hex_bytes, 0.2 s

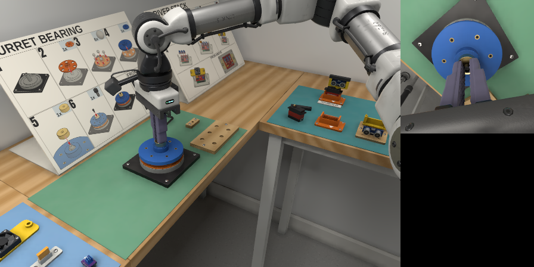R -91 376 588, 0 100 1, -57 -1 82, 9. Base. Camera 453, 0 53 85, 100 0 0

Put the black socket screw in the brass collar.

7F67FE8018007F8814D4E800800800
